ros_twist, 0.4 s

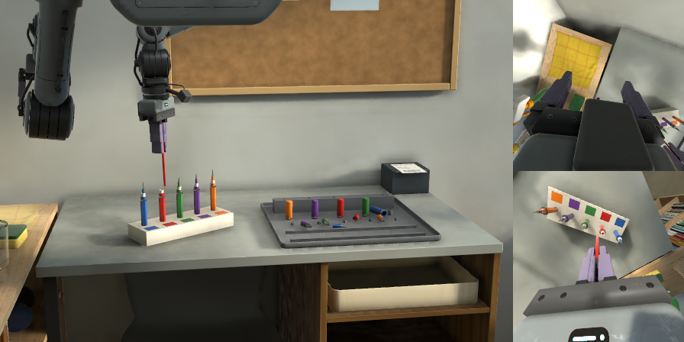R 335 77 222, -1 -2 -100, -88 48 0, 8. L 466 368 326, 40 19 -90, 17 -98 -12, 94. Base. Camera -1459 81 579, 96 -13 -23, -14 -99 0

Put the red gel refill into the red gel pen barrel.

right_twist: {linear: {x: 0.006, y: 0.001, z: 0.002}, angular: {x: 0.00, y: 0.00, z: 0.00}}
right_gripper: {position: 0.005}
left_twist: {linear: {x: 0.000, y: 0.000, z: 0.000}, angular: {x: 0.00, y: 0.00, z: 0.00}}
left_gripper: {position: 0.094}
cmd_vel: {linear: {x: 0.000, y: 0.000}, angular: {z: 0.000}}
